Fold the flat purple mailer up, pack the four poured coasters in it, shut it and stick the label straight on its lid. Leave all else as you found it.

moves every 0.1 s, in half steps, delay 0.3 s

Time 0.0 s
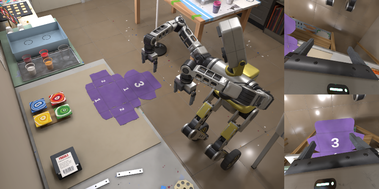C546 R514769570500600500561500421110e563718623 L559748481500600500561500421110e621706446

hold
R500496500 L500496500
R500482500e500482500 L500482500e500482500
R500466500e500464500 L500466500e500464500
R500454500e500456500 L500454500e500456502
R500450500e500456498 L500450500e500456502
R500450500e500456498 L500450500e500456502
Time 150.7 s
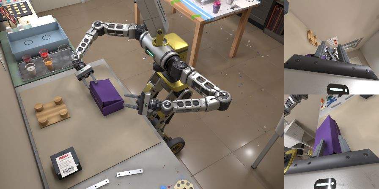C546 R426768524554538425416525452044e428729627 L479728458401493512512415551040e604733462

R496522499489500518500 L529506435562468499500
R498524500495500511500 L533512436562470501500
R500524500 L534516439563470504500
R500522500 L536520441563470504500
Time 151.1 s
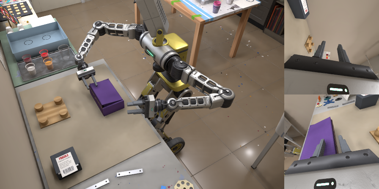C546 R425772524546539420413500451044e428731631 L485728443402497482501400508040e609733467

R500514500 L536522447563470506500
R500502500 L537526452562468508500
R500488500 L538528456564468508500
R501474504502500500491e499474504 L537530460563470510500
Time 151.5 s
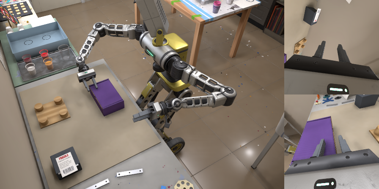C546 R425776524544539419413497450044e429734632 L493731429408509461508408461040e612733470

R508466527518500509500 L538532466561470511500
R514468551537500516500 L538534471561468511500
R515470564543500519500 L541532477561468511500e503508505
R514472566545500520500 L538534481561468513500e505510505
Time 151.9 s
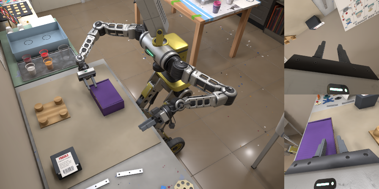C546 R426773525544542421413497450035e429732632 L501738420418525449527438426040e614734472

R516472566546500520500 L536534487561468513500e500506502
R513472561543500517500 L537532491561466513500
R507482539526500511500e514466503 L535532499561466513500
R503496513 L532530502561466513500
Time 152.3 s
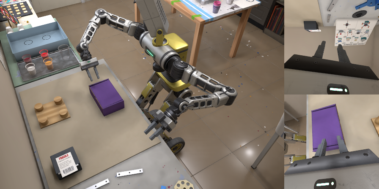C546 R429766539535571439413500450035e432713638 L510745415428543446551481416040e615735473

L532526506561466511500
L532526512559466511500
L529524518559466511500
R500500500 L528522520559466511500e498504500
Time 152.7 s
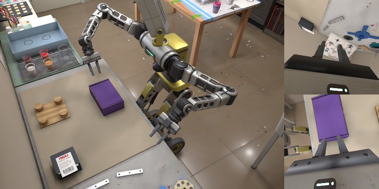C546 R430763546530582451413502451035e436704640 L518752415436560453571524434040e615736474

L522514520549470508500
L516508519538478506500
L508504510520488503500
L503502503506496500500
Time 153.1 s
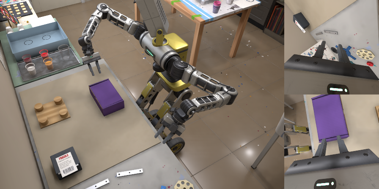C546 R430763546530582451413502451035e436704640 L524757419441573467580552472040e615736474

L500502500
hold
hold
hold
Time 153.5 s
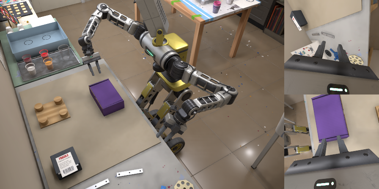C546 R430763546530582451413502451035e436704640 L526758421442577472581556486040e616735474

B500500499
B500500494
B500500487
B500500480
B500500474
R500500502 B500500467
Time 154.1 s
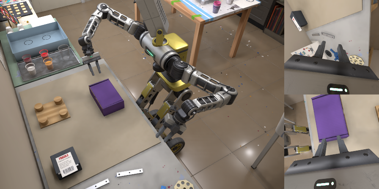C546 R430763546530582451413502451035e436704641 L525758421442577473581556485040e615735474

L498500501 B500500461
B500500455
B500500450
B500500444
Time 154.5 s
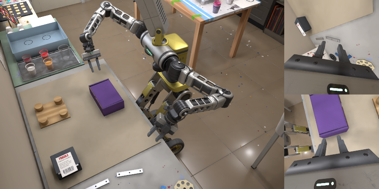C546 R428763555526582448409502458035e442704649 L513758422440577478580556478040e607735468

B500500440
B500500435
R500500502 B500500431
B500500428
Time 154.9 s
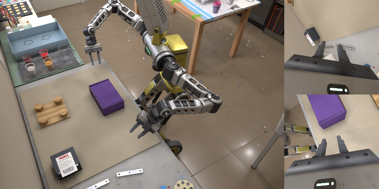C546 R427763573518582445404502473035e455704663 L489758428437577487576556466040e590735459

B500500425
L498500500 B500500422
B500500420
B500500419
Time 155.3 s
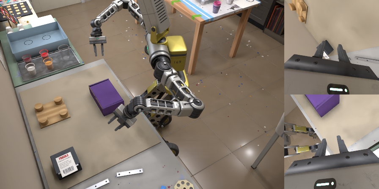C546 R429763597506582442400502494035e476704679 L460758442436577501567556451040e564735451

B500500418
B500500417
B500500418
B500500419
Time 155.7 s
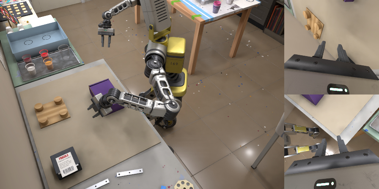C546 R438763623491582443402502519035e504704691 L430758466438577516553556436040e533735448

B500500420
B500500422
B500500424
B500500427
